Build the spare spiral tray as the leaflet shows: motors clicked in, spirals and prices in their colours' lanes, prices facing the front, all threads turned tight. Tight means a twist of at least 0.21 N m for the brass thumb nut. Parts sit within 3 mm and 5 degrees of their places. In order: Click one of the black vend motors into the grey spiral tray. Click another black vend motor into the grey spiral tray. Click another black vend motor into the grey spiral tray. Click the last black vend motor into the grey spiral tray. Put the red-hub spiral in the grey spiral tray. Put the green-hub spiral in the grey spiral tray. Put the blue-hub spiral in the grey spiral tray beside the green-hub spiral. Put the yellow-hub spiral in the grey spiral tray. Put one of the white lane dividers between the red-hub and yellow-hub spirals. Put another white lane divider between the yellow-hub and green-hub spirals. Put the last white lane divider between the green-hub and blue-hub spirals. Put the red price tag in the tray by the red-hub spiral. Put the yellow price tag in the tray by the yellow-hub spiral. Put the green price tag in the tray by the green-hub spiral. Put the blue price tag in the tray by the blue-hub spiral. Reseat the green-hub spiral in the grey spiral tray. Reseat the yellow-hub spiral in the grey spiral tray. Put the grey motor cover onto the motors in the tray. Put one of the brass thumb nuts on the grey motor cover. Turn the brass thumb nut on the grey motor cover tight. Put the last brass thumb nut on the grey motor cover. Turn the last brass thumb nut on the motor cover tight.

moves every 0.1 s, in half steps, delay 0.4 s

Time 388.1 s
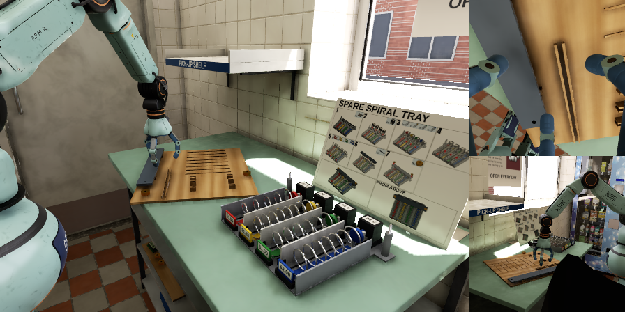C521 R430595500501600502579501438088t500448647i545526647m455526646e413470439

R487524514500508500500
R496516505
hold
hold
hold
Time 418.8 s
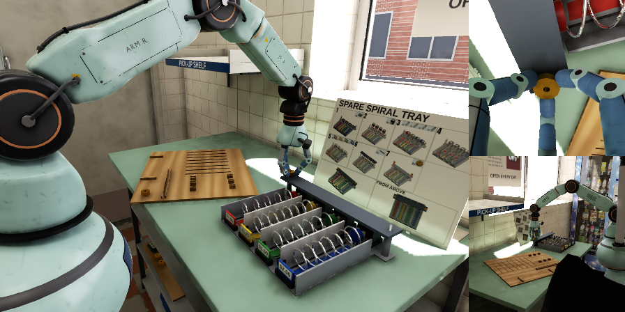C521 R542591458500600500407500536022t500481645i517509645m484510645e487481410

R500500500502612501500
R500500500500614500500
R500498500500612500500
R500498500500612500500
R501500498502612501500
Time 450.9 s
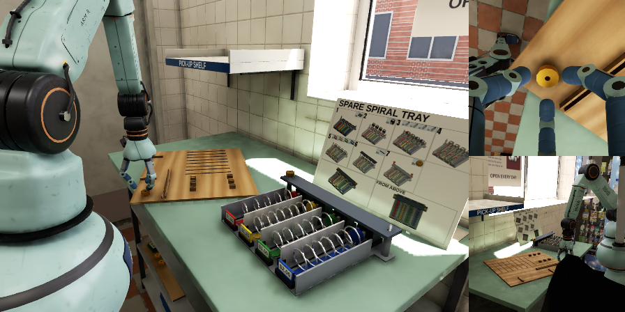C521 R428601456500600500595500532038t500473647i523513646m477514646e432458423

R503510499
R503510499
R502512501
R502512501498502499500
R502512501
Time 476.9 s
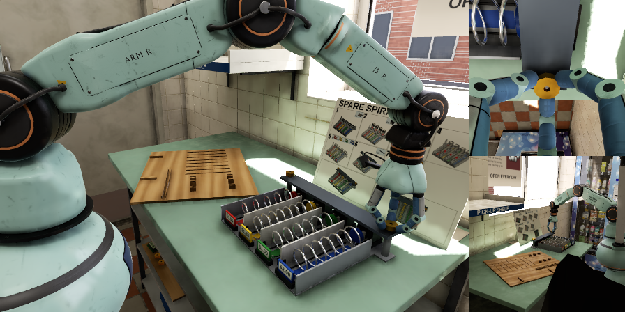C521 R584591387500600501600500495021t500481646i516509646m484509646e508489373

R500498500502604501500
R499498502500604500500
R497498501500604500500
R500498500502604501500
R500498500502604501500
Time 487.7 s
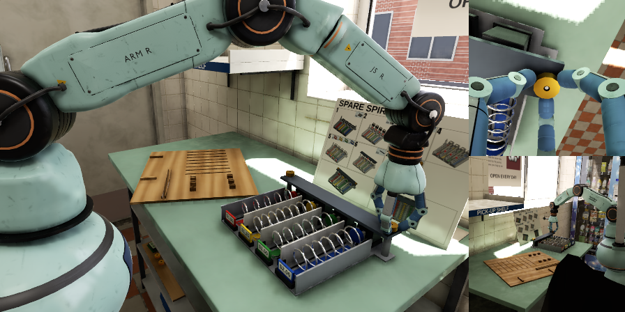C521 R584592387502600500539499408026t500478646i518511645m482510645e508488373

R500500500498396499500
R499500502498396499500
R500500500498394499500
R500500500498396499500
R500500500498396499500
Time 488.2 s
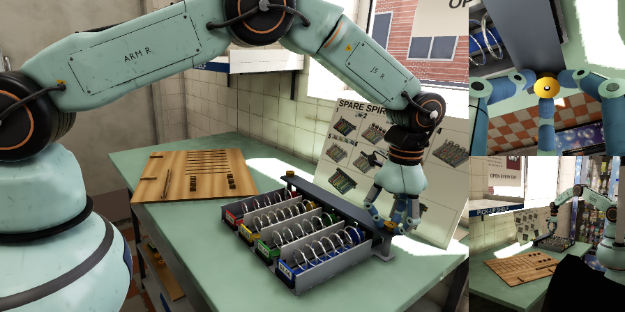C521 R584592387502600501596499472026t500479646i518511645m482510645e508488373

R500500500498396499500
R500500500498394499500i499499499
R500500500498394499500
R500500500498396499500
R498500499498396499500
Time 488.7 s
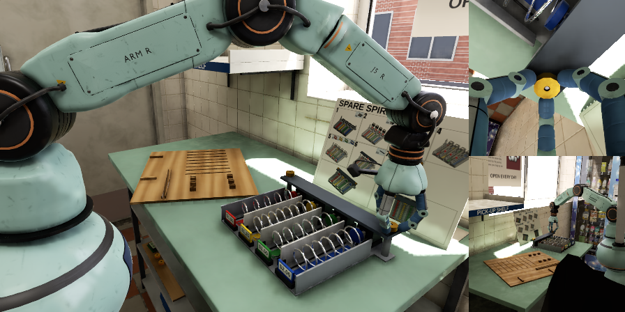C521 R584592387501600501571498571026t500479646i518511646m482510645e508488373

R498500499498396499500
R500500500498396499500
R500500500498402499500
R500500500500440500500m502500499
R500500500500476500500
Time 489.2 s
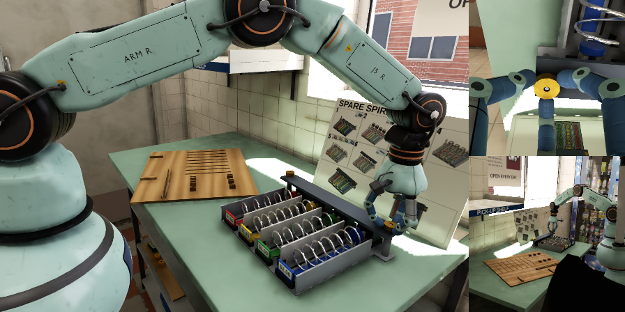C521 R584592387501600501481499598026t500479646i518510645m482510646e508489373

hold
hold
Rt500503501i499499502m497502502
Rt500501500i499499500m502500500
R502500501t500506498i493496497m508496497
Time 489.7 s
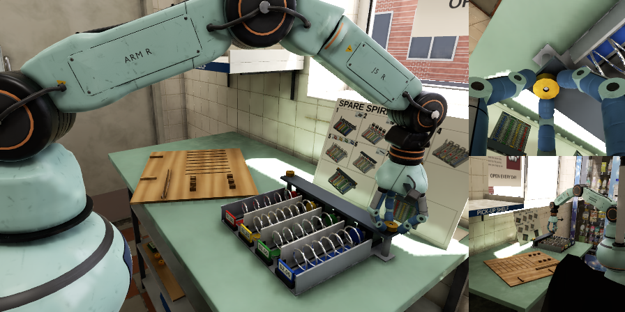C521 R584592387500600501431499572026t500479646i518510645m482510645e508489373

Rt500507496i491495495m511494495
R502500501500508500500t500505498i493496497m507496497
R502498501500544500500t500506497i492496496m507496496
R500498500500580500500t500505498
R500498500502598501500t500507497i489496495m508494496
R500498500502602501500t500508496i488495494m509493495
R500498500501602503500t500509496i486494493m511492494
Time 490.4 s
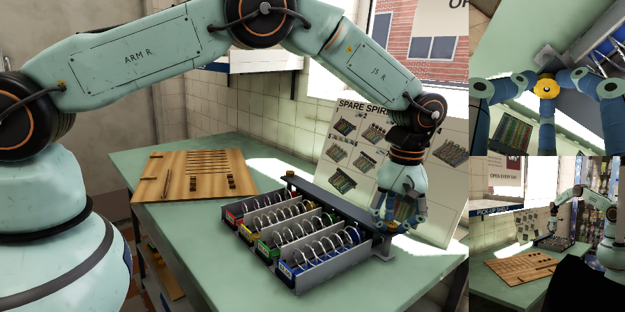C521 R584592387500600501436500577022t500481645i517509645m484510645e508489373

R502498501501602503500
R502498501502602501500m511492494
R500498500500602500500
R500498500502604501500
R500498500502604501500
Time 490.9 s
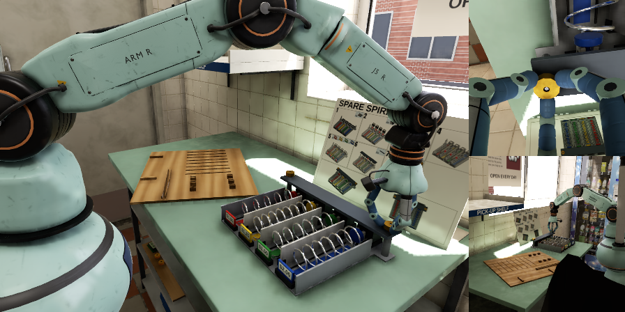C521 R584592387500600501512499599022t500481645i517509645m484510645e508489373

R500498500501602503500
R500498500501602503500
R500498500502602501500
R500498500502596501500
R500498500500560500500
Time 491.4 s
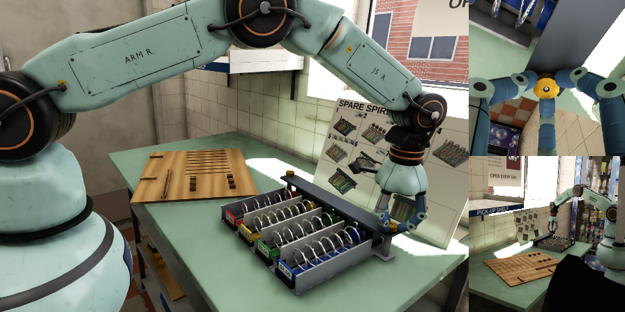C521 R584592387500600501592499539021t500481645i517508645m484510645e508489373

R500498500500522500500t500505498i492498497m506494497
Ri491498496
Rt500507497i489497495m508492495
R500498500500504500500t500511495i485495492m512490493
R498498499500520500500t500513493i482493490m515488490
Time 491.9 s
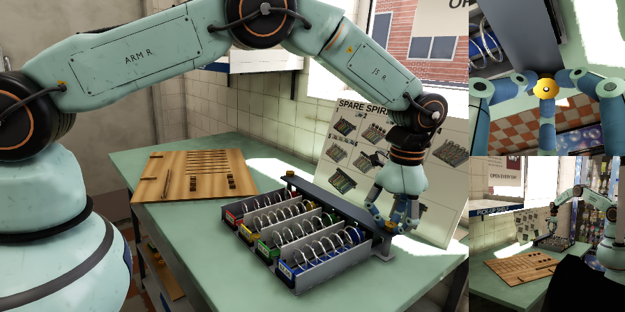C521 R584592387500600501594500467021t500481645i517508645m484510645e508489373

R498498499500538500500
R500498500500548500500i482493490
R500498500502550501500i481493490
R498496499502548501500
R498496499500548500500
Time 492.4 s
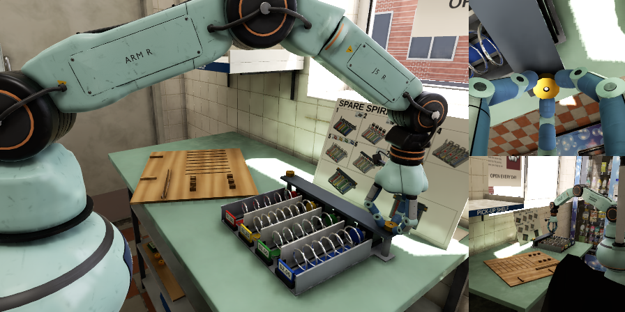C521 R584592387500600501590500457021t500481645i517508645m484510645e508489373

R499496502499550502500
R499496502502550501500m513486491
R500498500502550501500
R498496499500550500500i481494490m512483491
R499496502500550500500
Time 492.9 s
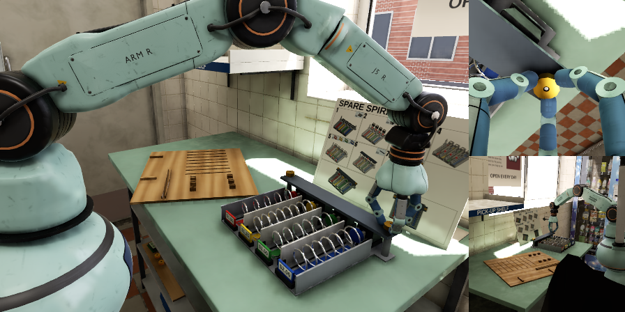C521 R584592387501600501562500421021t500481645i517508645m486511644e508489373

R499498502500550500500t501513494i481495490m510482491
R499498502500550500500
R499496502501548503500t501513494m509480491
R499496502501538503500
R499498502500524500500t501513494i480497490m507478491
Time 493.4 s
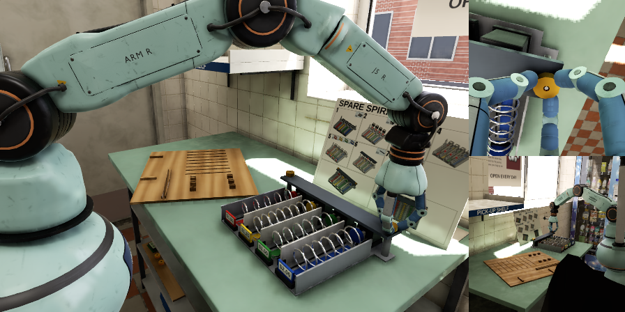C521 R584592387501600501520501402021t500481645i517507645m487513645e508489372

R499498502500520500500
R499498502500518500500t501514493i480498490m506476490
R499498502500518500500
R496498503500518500500t501514493i482499492m507475489
R496498505500516500500
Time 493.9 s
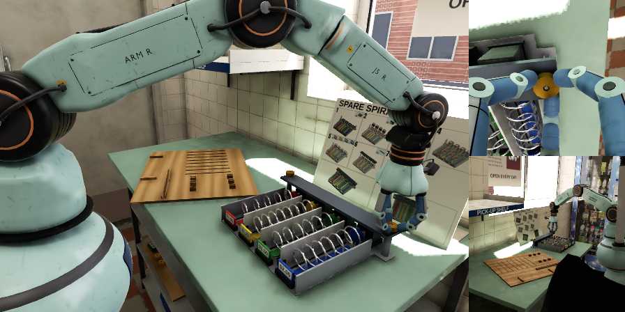C521 R584592387500600501487501401021t500480645i517506645m488514645e508489372

R496498505500516500500
R496498505500518500500t501514493i483500492
R497498501500518500500t501513494i481500491m514483489
R497498501501516503500
R496498500501518503500t501511495i479499490m516496493
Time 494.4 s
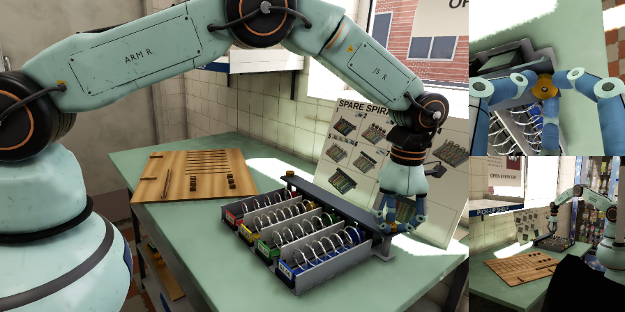C521 R585592387501600501472501404020t500481645i515506644m484510645e508489372

R493500497499530502500t501509495i479496489m510508499
R491500496499542502500t501508496i479494488m505512503
R491502496499548502500t501507496i479494488m507513502
R492502494501550503500t501506497i478494487m509513501
R489504495501550503500t500503498i485495492m512508497
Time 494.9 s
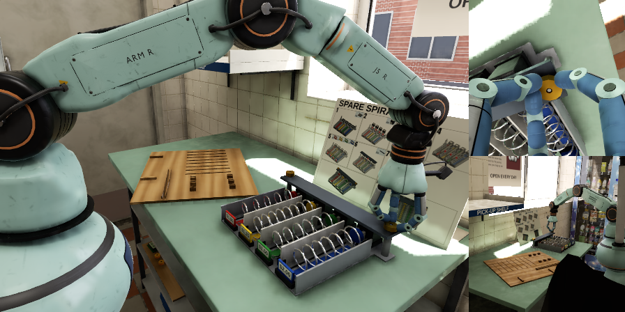C521 R585591388501600502456502410015t500486643i516508645m488491638e508489373

R491506496499550502500t500499501i488498495m510509498
R491506496498550504500i486498494m511508497
R492506494500546504500t500501500i484499493m512507496
R494508495501530503500i482500493m513505496
R494508495499510502500t500503499i481500493m515504495
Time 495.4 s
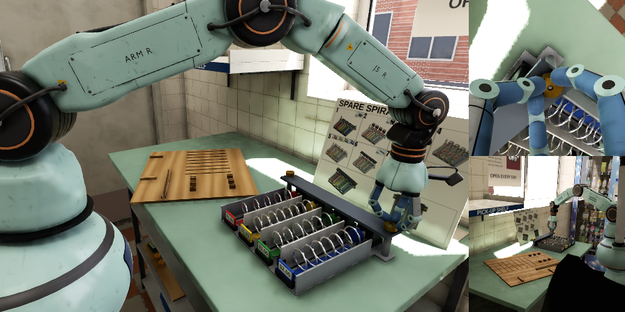C521 R585591388501600502421502439013t500490641i518503644m485494641e508488372

Ri481500492m516503494
hold
Rt500493500i503503499m496503499
Rt500494498i505503499
hold
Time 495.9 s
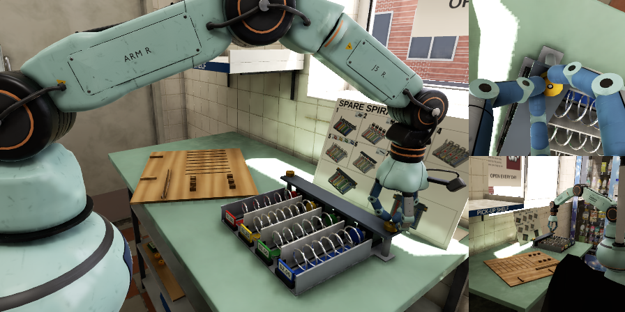C521 R585590388502600502408502462013t500490641i518499643m484497642e508488373

Rt500493499i504503499m495502499
Rt500490502i505503500m495502499
R500502500t500487504i506504500m495503499
Rt500493505i505505502m494506502
Rt500498504i500506503m497508504
Rt500501503i496506502m502507503
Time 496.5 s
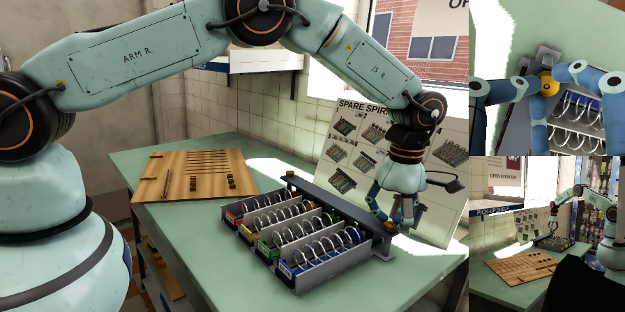C521 R584591387501600501408501462022t500485638i522502642m481499640e508488372

Rt500501502i495505502m504506502
Rt500500502i497504502m503504502
hold
Rt500499501m500502502
Rm499502502
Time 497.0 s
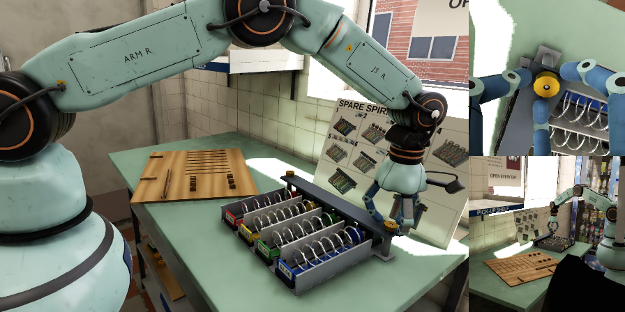C521 R584591387500600501408501462037t500474644i526509644m475508643e508489373

hold
R500500500500476500500t500501500i498499500
R500502500498434499500t500507498i491495497m507496497
R500502500499404497500t500502499i497499499m503499499
R500502500499394497500t500508497i490495496m511494496
R501500498499392497500t500500501i499500500m500500501
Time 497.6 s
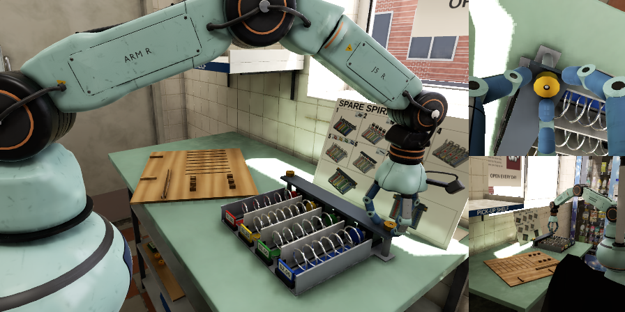C521 R584591387500600501408501460037t500474646i523513646m477513646e508489373

R500500500498394499500t500507498i492495497m508496497
R500500500498392499500t500509496i489491494m510494495
R498502499498394499500t500508497i491493496m509495496
R500502500501394498500t500505498i494494497m507499498
R500502500501394498500t500500501i501494500m503506501
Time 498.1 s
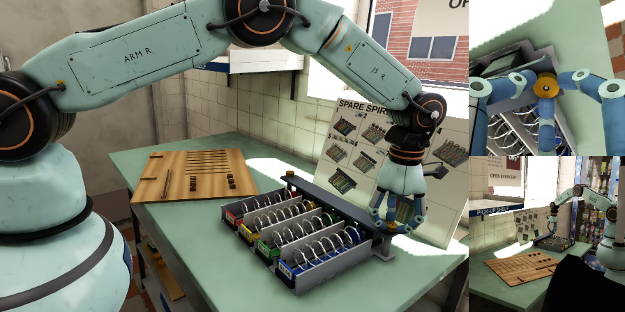C521 R584592387501600501465501406024t500480645i516511644m483510644e508488373

R500500500498416499500i503492500m502508501
R499500502498456499500t500501500i504493501m500505501
R499502502m499501501
Rt500500499i499500500m499499500
Rt500499500i499501500
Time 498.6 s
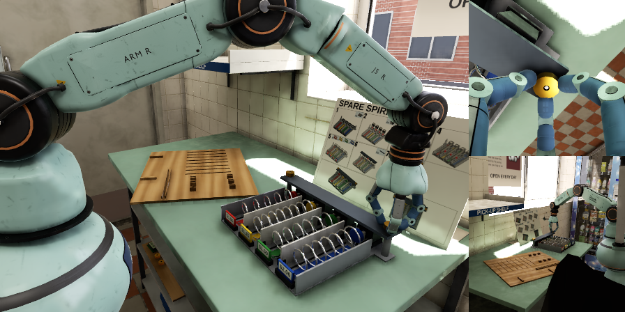C521 R584592387501600502566501425024t500479646i514514645m484509645e508489372

Ri499502500m498499500
Ri500501500
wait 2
Rt500503501i501501501m502499501
hold
Rt500503501
R501500498t500499500m504498500
Rm504497500
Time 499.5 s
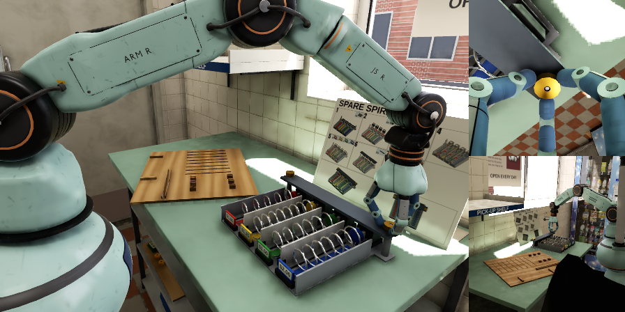C521 R584592387501600501573500432027t500479646i518510646m481511646e508489373

Rm504497500
Rt500507497i493496497m505497497
Rt500512496i489494495m509496495
R499502502500508500500t500511496
R500500500502520501500t500511496i489494495m511494494
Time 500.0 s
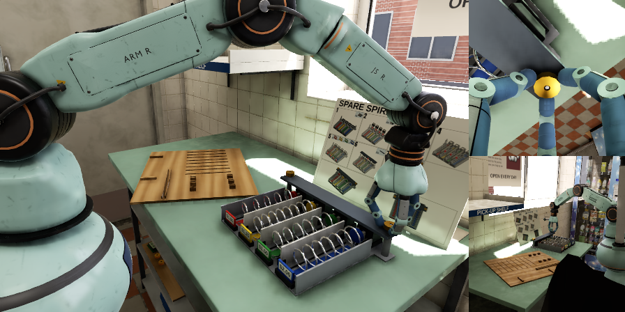C521 R584592387501600501573500432026t500479647i519511647m483510647e508489372

R502500501502528501500t500512495i487492493m512492493
R502500501500532500500t500513494i485491492m514490492
R502500501500532500500t500515493i482491491m515489491
R502500501500532500500t500517492i479491489m516487490
R503500499500528500500t500518491i478491488m516486489
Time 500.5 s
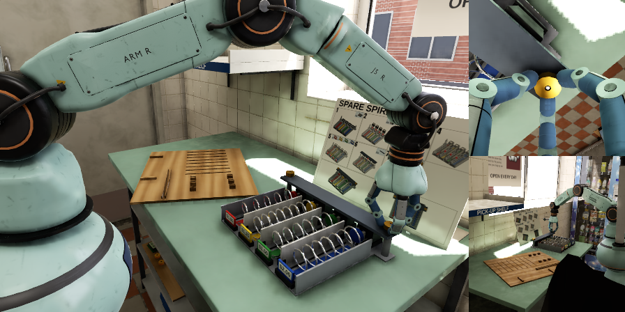C521 R584592387501600502566501425021t500481646i518510646m485510646e508489372

R503500499500520500500i478492488
R501500498500514500500i478494489m516484488
R500500500500512500500
R500500500500512500500i478496489m515483488
R500500500500512500500
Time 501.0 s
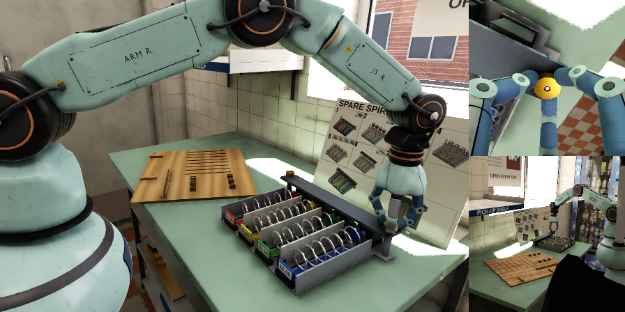C521 R584592387501600502544501410020t500482646i518506645m486511646e508489372

R501498498500516500500i477497489m514481488
R501498498500524500500
R501500498500524500500i477499489m514479488
hold
R498498499i476501490m513477488
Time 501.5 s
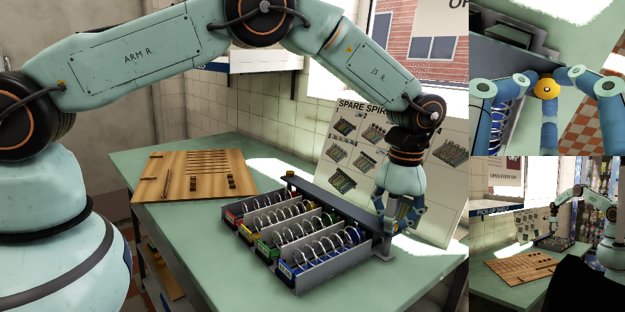C521 R584592387501600501535501406020t500482646i518505645m487512646e508489372

hold
Ri475503489m512476487
Rt500493499i505503499m496503499
Rt500494498
Rm496503499
Rt500493500i505502499m495504500
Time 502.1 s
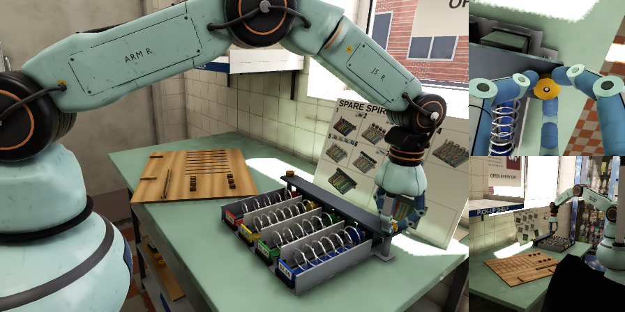C521 R584592387501600501523501403020t500482646i518504645m487512646e508489373

Rt500496501i504504501m494502501
Rt500498502i502505502m495500502
Ri499505502m497498501
Rm498498501
hold
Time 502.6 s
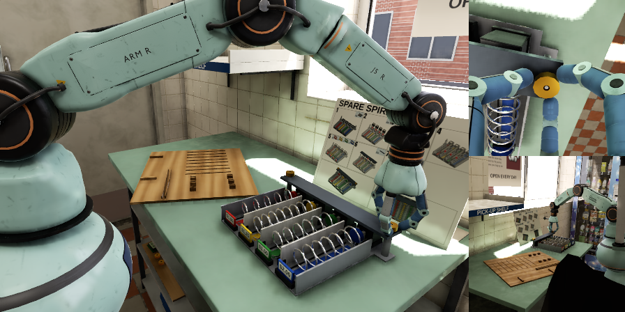C521 R584592387501600501522501403033t500474645i523507644m482516645e508488372

Rm500499500
Rm500499500
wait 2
R500488500t500487500i511507500m489506500
R500474500502502501500t500482500i516510500m484509500
R497458505502508501500
R494446513500516500500i508505500
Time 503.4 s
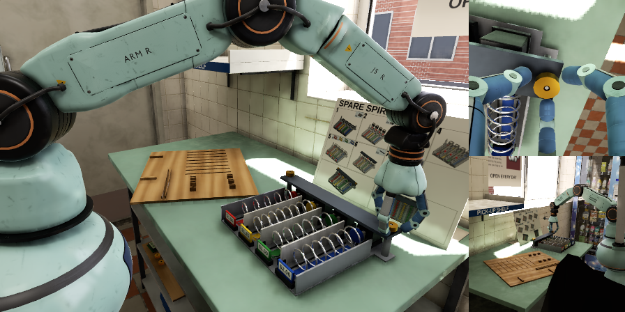C521 R584592387501600501522501403037t500473646i523513646m477514646e508488372

R489440523499528502500t500497500
R484436532499538502500
R483436536499542502500
R480438537499542502500
R482446533499534502500
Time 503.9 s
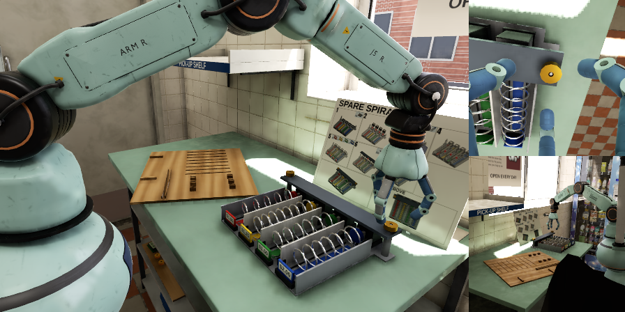C521 R583582389501600502513501401072t500456646i538522646m462522646e506484373

R487452527499526502500
R491464520499514502500
R494476513499506502500
R497486505
hold
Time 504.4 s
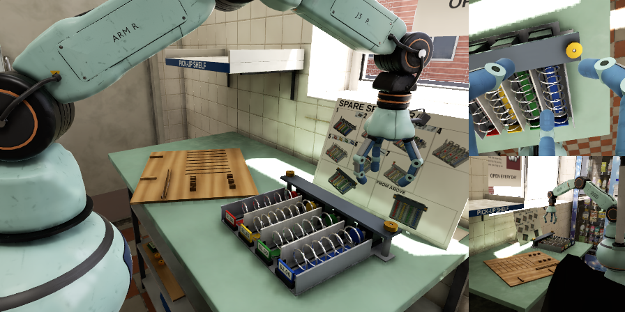C521 R578566398500600500478501402073t500455646i538522646m461523646e499474377

hold
hold
hold
hold
hold
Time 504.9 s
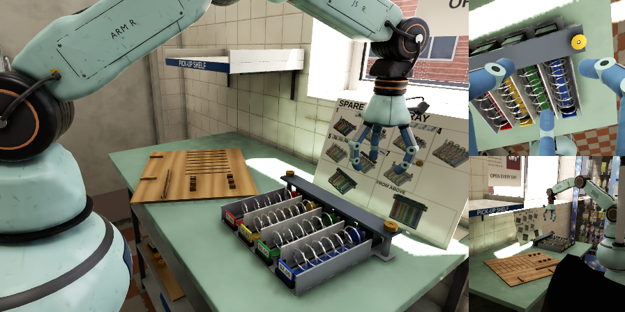C521 R577561400500600500474500404073t500455646i538522646m461523646e498472378

hold
hold
hold
hold
hold
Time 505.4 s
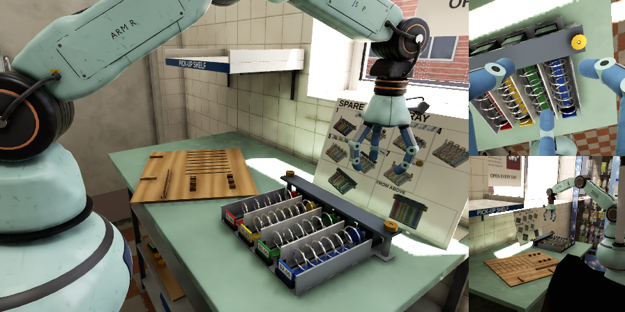C521 R577561400500600500474500404073t500455646i538522646m461523646e498472378

hold
hold
hold
hold
hold
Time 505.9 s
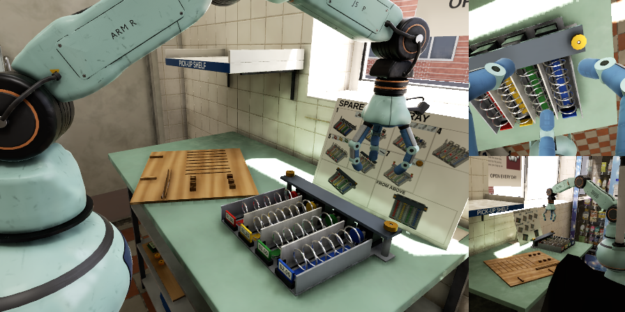C521 R577561400500600500474500404073t500455646i538522646m461523646e498472378

done
